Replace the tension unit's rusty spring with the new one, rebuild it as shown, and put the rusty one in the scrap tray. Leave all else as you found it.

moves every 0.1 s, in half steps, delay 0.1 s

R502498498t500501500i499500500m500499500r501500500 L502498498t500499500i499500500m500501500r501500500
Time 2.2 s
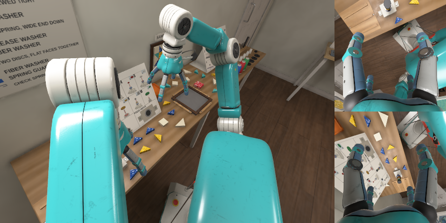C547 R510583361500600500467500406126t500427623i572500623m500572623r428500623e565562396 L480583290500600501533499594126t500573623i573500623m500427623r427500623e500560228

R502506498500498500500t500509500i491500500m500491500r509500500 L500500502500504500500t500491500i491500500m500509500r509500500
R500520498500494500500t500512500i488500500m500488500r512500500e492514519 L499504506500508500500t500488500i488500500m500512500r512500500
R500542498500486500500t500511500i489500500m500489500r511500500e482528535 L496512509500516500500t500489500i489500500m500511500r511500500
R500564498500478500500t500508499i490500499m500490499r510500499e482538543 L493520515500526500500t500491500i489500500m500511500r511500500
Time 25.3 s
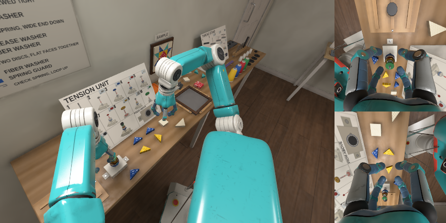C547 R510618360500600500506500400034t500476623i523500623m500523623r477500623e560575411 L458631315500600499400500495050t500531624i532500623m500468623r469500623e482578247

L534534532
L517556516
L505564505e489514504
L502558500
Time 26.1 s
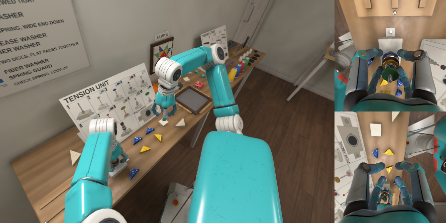C547 R509619360501600500506500400034t500476623i523500623m500523623r477500623e560575411 L462651319500600499400500495041t500527622i527500622m500473622r474500622e479583251

L502498500502500500500t500502501i503500501m500498501r497500501
L502496500
hold
Lt500496501i497500501m500503501r504500501
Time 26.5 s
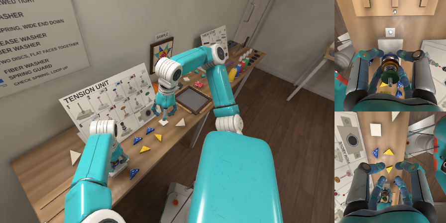C547 R509618360500600500506500400034t500476623i523500623m500523623r477500623e560575411 L462651319500600500400500494043t500528623i528500623m500472622r472500623e479583251

L502494498t500495500r504500500
Lr505500500
L502494500i497500499m500502499r503500499
Lt500495498i493500497m500506498r508500497
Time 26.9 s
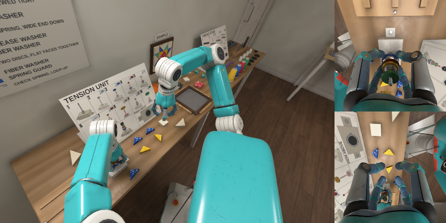C547 R509618360500600500506500400034t500476623i523500623m500523623r477500623e560575411 L462651319500600500400500495036t500525623i525500623m500475623r475500623e479583251

Li495500498m500505498r506500498
Lr506500498
Lt500495498i494500498m500506498r507500498
L502494498t500494498r508500497
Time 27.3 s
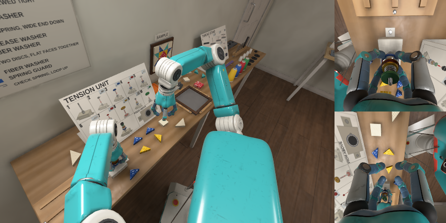C547 R509618360500600500506500400034t500476623i523500623m500523623r477500623e560575411 L462651319500600500400500495034t500523623i524500623m500476622r476500623e479583251

L502486498i493500498m500507498
L502474500
L502460500
L500452498
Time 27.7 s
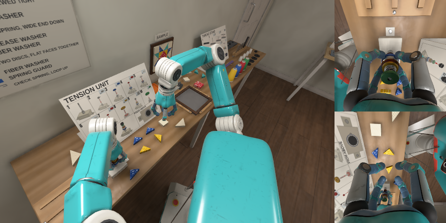C547 R509618360500600500506500400034t500476623i523500623m500523623r477500623e560575411 L462646319500600500400500495033t500523623i524500623m500476622r477500623e480581250

L500448498
L502448500t500493498i492500497m500508497r509500497
L502448500t500493497i491500496m500509496r510500496
L499450496
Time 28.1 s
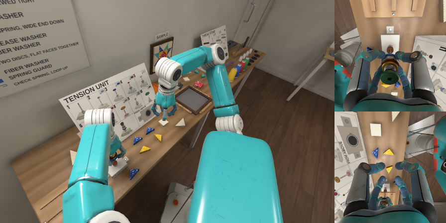C547 R509618360500600500506500400034t500476623i523500623m500523623r477500623e560575411 L462636319500600500400500495033t500523623i523500622m500476622r477500623e482579250

L493456486i491500497m500509497r510500497
R499498496 L483466476
R489500487 L470482459
R473504475 L459494444
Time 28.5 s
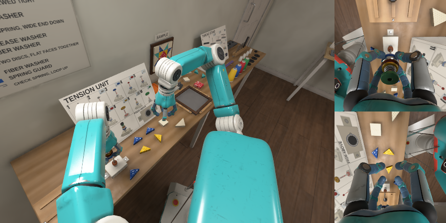C547 R508619359500600500506500400034t500476623i523500623m500523623r477500623e558575410 L459629314500600500400500495033t500523623i523500622m500476622r477500623e482577246

R454508457 L451498434
R437512443e440492446 L448496429498500500500e490504451
R428514435e432494436 L449496427e492504453
R425514432e429502431 L449496427e490508453
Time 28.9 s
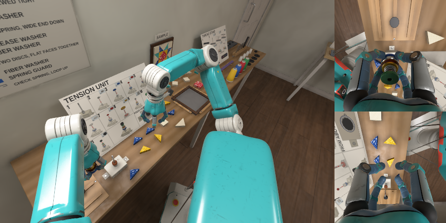C547 R494622346501600500506500400034t500476623i523500623m500523623r477500623e546574399 L446629298500600500400500495033t500523623i523500622m500476622r477500623e479578236

R423514432e430510427 L449496427e490510453
R421516431e433516424 L450498429e491512457
R423516430e436520418 L453496434e494512464
R425516430e441526415 L460496442e494510472
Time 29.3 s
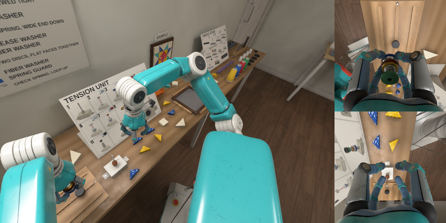C547 R479625333501600500506500400034t500476623i524500623m500523623r476500623e531577382 L436629285500600500400500495033t500523623i523500622m500476622r477500623e478581226

R427514434e446532412 L471498457
R433512442e455534416 L479498473
R452510457 L491496486
R470504471
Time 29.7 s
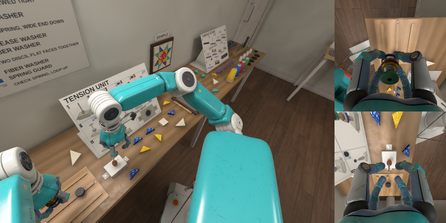C547 R464629321501600500506500400034t500476623i523500623m500523623r476500623e521584365 L431629279500600500400500495033t500523623i523500622m500476622r477500623e477582223

R487500487
R497498495
hold
hold
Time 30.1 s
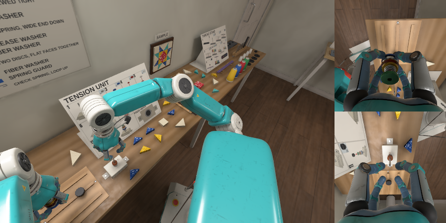C547 R462629319500600500506500400034t500476623i524500623m500523623r477500623e520585362 L431629279500600500400500495033t500523623i523500622m500476622r477500623e477582223

R500512498
R500532500500498500500
R498556498500496500500
R498570498500494502500e488522516
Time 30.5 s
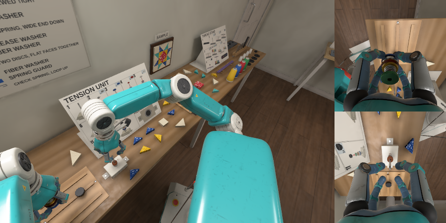C547 R462636319500600500507500400034t500476623i523500623m500523623r476500623e518588364 L431629279500600500400500495033t500523623i523500622m500476622r477500623e477582223

R500572498e489520512
R500562498500496500500t500501500i499500500m500499500r501500500
R500548498t500504499i494500498m500494498r506500498
R500534498t500502500i498500500m500498500r502500500
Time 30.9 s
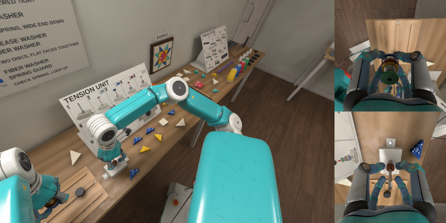C547 R461650319500600500510500401032t500477623i523500623m500522623r477500623e516592366 L431629279500600500400500495033t500523623i523500622m500476622r477500623e477582223

R502516500t500503499i495500498m500495498r505500498
Rt500499501i501500501m500501501r499500501
Rt500500501
Rt500503500i498500501m500498501r502500501
Rt500505500i496500501m500496501r504500501
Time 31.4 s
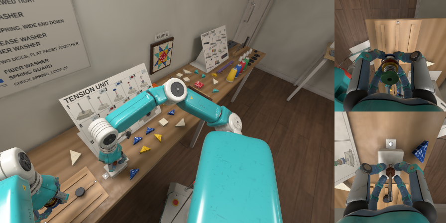C547 R461652319500600500510500401028t500479623i521500623m500521623r479500623e516593367 L431629279500600500400500495033t500523623i523500622m500476622r477500623e477582223

Rt500506500i495500500m500495500r505500500
Rt500505500i495500500m500495500r505500500
Rt500502500i497500499m500497499r503500499
Rt500504497i492500496m500492496r508500496 Lt500494498i492500498r511500496
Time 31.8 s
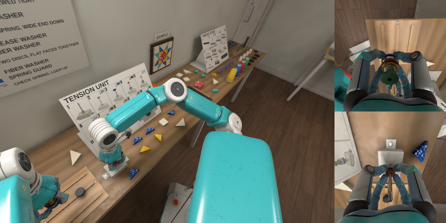C547 R461652319500600500510500401019t500484624i516500624m500517624r484500624e516593367 L431629279500600500400500495033t500523623i523500622m500476622r477500623e477582223

Rt500508496i488500494m500487494r512500494
Rt500508496i488500494m500488494
hold
Rt500506497 Lt500494498i493499497m501507497r509499496
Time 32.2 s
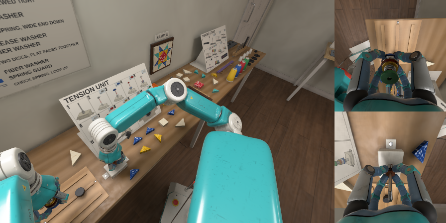C547 R461652319500600500510500401016t500486623i515500623m500515623r485500623e516593367 L431629279500600500400500495033t500523623i523500623m500477622r477500623e477582223

Lt500495499m501506498r508499497
Li494499498m501506498
Li495499498m501505498r507499497
R502494498 Lt500496499i496499499m501504499r506499498
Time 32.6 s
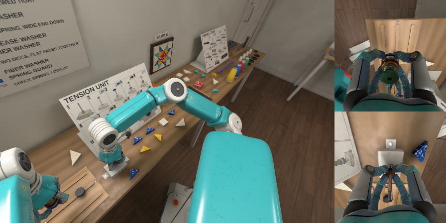C547 R461652319500600500510500401016t500485623i515500623m500515623r485500623e516593367 L431629279500600500400500495033t500523623i523500623m500476622r477500623e477582223

R502482498 Lt500497498i497500499m501503499r504500498
R500464500 Lt500498499i498500500m501502500r503500499
R500442500 Lt500499499i499500499m501501499r502500499
R502428500e513474487 Lt500497499i497500499m501503499r504500499
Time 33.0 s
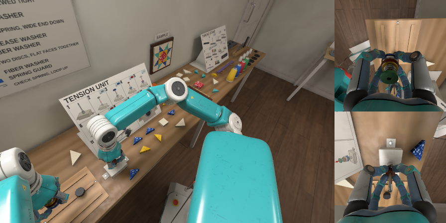C547 R461646319500600500510500401016t500485623i515500623m500515623r485500623e517591366 L431629279500600500400500495034t500523623i524500623m500475623r476500623e477582223

R504424501e514472485 Lt500496499i495499498m501505498r506500498
R508432502e514476491 Lt500494498i492499497m501508498r508500497
R526454512e519474517 Lm501509497r509500497
R546478523e526470547 Lm501508498
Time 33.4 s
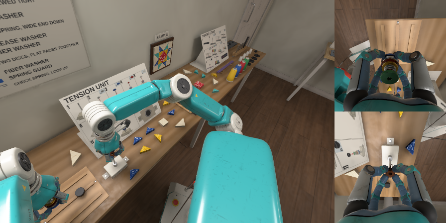C547 R465632321500600500510500401016t500485623i515500623m500515623r485500623e520585365 L431630279500600500400500495033t500523623i523500623m500476623r477500623e477582223

R570492534e537464572 Lt500495498i494499498m501506498r507500498
R589496542e548464587 Lt500496498i495499498m501505498r506500498
R600500547e556468588 Lm501504498r505500498
R602504549e559474583 Lt500497499i496499499m501504499
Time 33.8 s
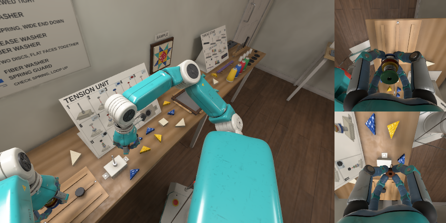C547 R481632328500600500510500401016t500485623i515500623m500515623r485500623e530578382 L431629279500600500400500495033t500523623i523500623m500476623r477500623e477582223

R600510547e560482579 Lt500496499i495499498m501506498r506499498
R594520546e556492572 Lt500494498i492499497m501509497r509499497
R582546539e540504558 Li492499497m501509497r509499497
R565572531e523514546 Li493499498m501508497r509499497
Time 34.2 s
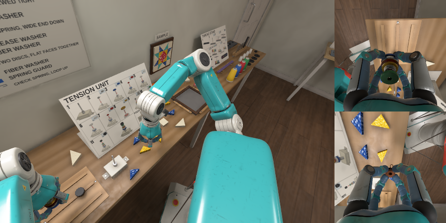C547 R501638338500600500510500401016t500485623i515500623m500515623r485500623e542576397 L431629279500600500400500495033t500523623i523500623m500476623r477500623e477582223

R547588521e503522531 Lt500495498i494499498m501506498r507499497
R533592516e489526520 Li495499498m501506498r507499498
R521580509500498500500e483524511 Lt500496498i495499498m501505498r506499498
R510562502e481520502 Li495499498m501505498
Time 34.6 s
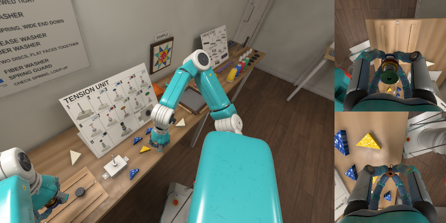C547 R508657342500600500511500401016t500485623i515500623m500515623r485500623e541580402 L431629279500600500400500495033t500523623i523500623m500476623r477500623e477582223

R504540499 Li495499498m501505498r506499498
R500522498 Lt500495498i493499498m501507497r507499497
R502508498 Lt500494498i491499497m502509497r510499496
Lt500493498i491499497m502509497r510499496
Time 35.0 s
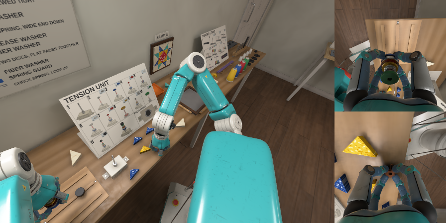C547 R508664342500600500511500401016t500485623i515500623m500515623r485500623e538583402 L431629279500600500400500495033t500523623i523500623m500476622r477500623e477582223

Li491499497m502509497
Li491499497m502509497
R500498500 Lt500494498i493499498m502508498r508499497
Ri490499495r510499495 Lt500495498i494499498m502506498r507499498
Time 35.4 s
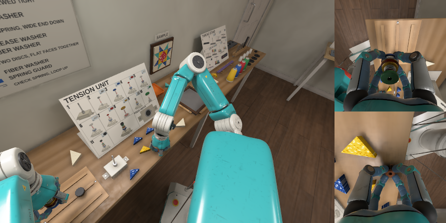C547 R508664342500600500511500401016t500485623i515500623m500515623r485500623e538583402 L431629279500600500400500495032t500522623i523500623m500476622r477500623e477582223

R502500500 Lt500496498i495499498m501505498r506499498
R502502500i490499495r510499495 Lt500497498i496499498m501505498r505499498
R502502500i490499495r510499495 Lt500497499i497499499m501504499r504499499
R502498500i490499495r510499495 Li495499498m502506498r505499498
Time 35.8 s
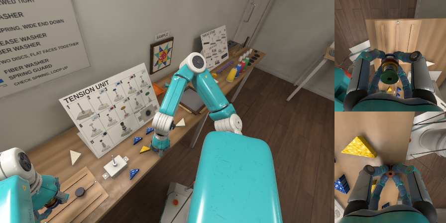C547 R508664342500600500511500401016t500485622i515500622m500515622r485500622e538583402 L431629279500600500400500495033t500523623i524500623m500476623r477500623e477582223

Ri490499495r510499495 Li495499498m502506498r505499498
Ri490499495r510499495 Li495499499m502506498r505499498
Ri490499495r510499495 Li495499498m502505498r505499498
Ri490499495r510499495 Li495499498m502505498r505499498
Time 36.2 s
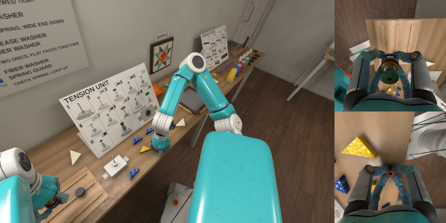C547 R508664342500600500511500401016t500485622i515500622m500515622r485500622e538583402 L431629279500600500400500495033t500523623i524500623m500476623r477500623e477582223

Ri490498495r510498495 Li495499498m502505498r505499498
Rt500503499i495499498m500495498r505499498 Lt500495498i494499498m502506498r506499498
Rt500499500i499500500m500499500r501500500 Li494499498m502507498r507499498
Rt500498500i501500500m500502500r498500500 Lt500494498i493499498m502507498r508499498
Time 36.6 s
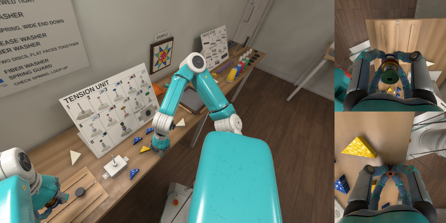C547 R508664342500600500511500401017t500485623i515500623m500515623r485500623e538583402 L431629279500600500400500495033t500523623i523500622m500476622r477500623e477582223

R500498498t500497500i503500500m500503500r497500500 Li493499498m502508497r508499497
Rt500497500i504500500m500504500r496500500 Li493499498m502508497r508499497
Ri503500500m500503500r497500500 Lt500495498i494499498m502507498r507499497
Rt500498500 Lt500496498i495499499m502505498r506499498
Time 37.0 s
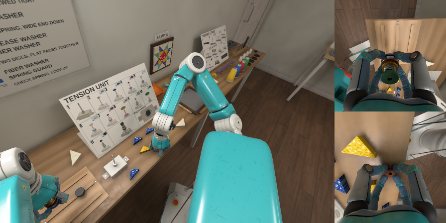C547 R508664342500600500511500401023t500482623i518500623m500518623r482500623e538583402 L431629279500600500400500495032t500523623i523500623m500476622r477500623e477582223

R502498500 Li496499499m502505498r505499498
R502488500t500498500i502500500m500502500r499500500 Lt500497499i496499499m502504499r504499499
R502472500 Lt500496499i494499498m502506498r505499498
R501454504r498500500 Lt500495498i493499497m502507497r507499497
